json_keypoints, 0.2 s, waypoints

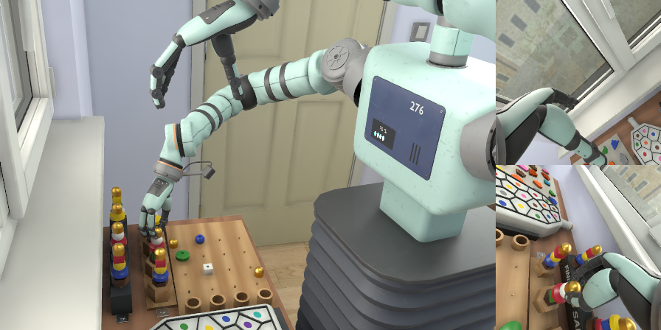R 475 -222 123, -1 -1 -100, 80 60 -1, 15, tips 13 26 104, 20 53 105, 5 53 105. L 482 83 530, 0 0 -100, -100 0 0, 81, tips 13 10 103, 18 -89 104, 3 -90 105. Base. Camera 637 590 705, -36 -82 -45, -93 37 8
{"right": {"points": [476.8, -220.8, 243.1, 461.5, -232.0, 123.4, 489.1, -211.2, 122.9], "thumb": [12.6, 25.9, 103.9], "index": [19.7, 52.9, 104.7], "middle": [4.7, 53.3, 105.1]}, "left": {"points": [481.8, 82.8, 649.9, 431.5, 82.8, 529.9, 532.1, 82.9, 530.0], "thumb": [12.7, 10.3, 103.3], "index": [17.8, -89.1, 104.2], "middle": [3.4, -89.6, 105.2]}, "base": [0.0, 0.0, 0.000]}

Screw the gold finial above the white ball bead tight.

{"right": {"points": [475.2, -220.8, 242.5, 464.9, -223.1, 122.5, 484.8, -218.8, 122.5], "thumb": [13.6, 39.9, 99.9], "index": [18.7, 46.9, 103.7], "middle": [4.7, 45.4, 102.1]}, "left": {"points": [481.5, 82.5, 650.1, 431.3, 82.6, 530.0, 531.9, 82.7, 530.1]}, "base": [-0.1, 0.0, 0.000]}
